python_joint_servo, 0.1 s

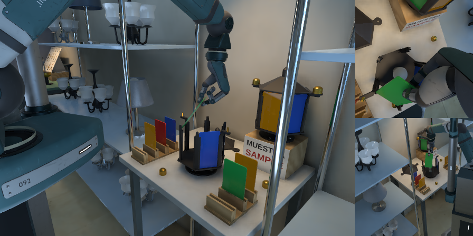R joints -58 34 86 64 58, 309 467 240, -63 -5 -78, 78 -3 -63, 0, tips 16 39 124, 17 52 125, 7 45 62. Torso joints 651. Base. Camera 502 -223 427, -36 88 -32, 92 38 0
arm.servo_j([-1.012, 0.591, 1.493, 1.120, 1.005])
arm.gripper.move(0.000)
arm.move_thumb(0.016, 0.039, 0.124)
arm.move_index(0.017, 0.052, 0.125)
arm.move_middle(0.007, 0.045, 0.062)
torso.move(0.651)
base.move(0.000, 0.000, 0.000)

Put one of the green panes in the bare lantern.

arm.servo_j([-1.020, 0.581, 1.507, 1.117, 1.014])
arm.move_thumb(0.019, 0.046, 0.121)
arm.move_index(0.017, 0.045, 0.123)
arm.move_middle(0.007, 0.045, 0.063)
